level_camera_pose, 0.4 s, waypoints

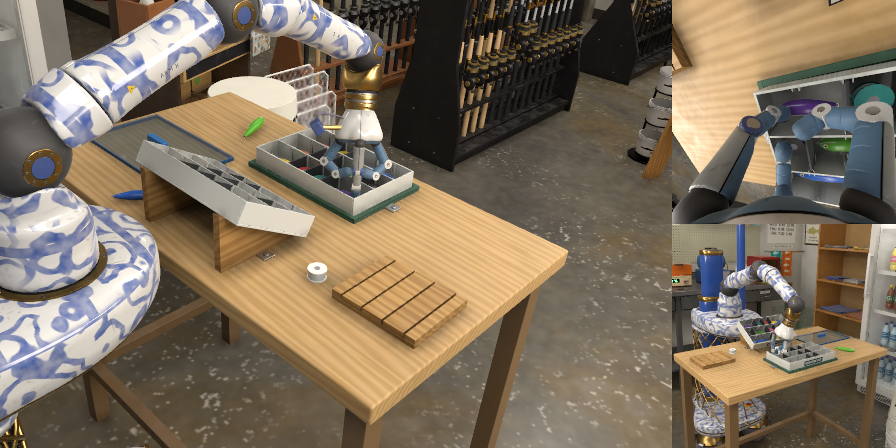R 75 606 1086, 0 94 -35, -1 35 94, 10, tips 0 1 147, 16 10 108, -16 9 109. Base. Camera 647, 3 53 85, 100 -6 0
R519652521500594465499535594010t500500500i500500500m500500500 B500500500

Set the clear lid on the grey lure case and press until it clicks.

R517643522500594465499535594009
